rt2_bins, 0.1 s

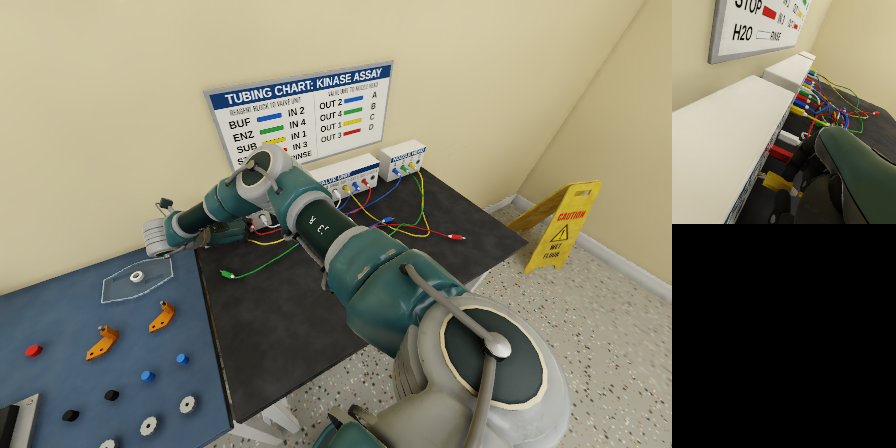R 640 -249 37, 22 -33 -92, -32 -91 26, 1, tips 18 35 106, 19 56 108, 7 45 63, -10 44 55, -22 42 50. Base. Head -49 46. Camera 107 -64 592, 45 -52 -72, -76 -65 0

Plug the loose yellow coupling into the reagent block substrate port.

0 130 128 129 128 130 124 255 128 128 128 128 128 128 128 128 128 128 128 128 128 128 128 128 128 128 128 128
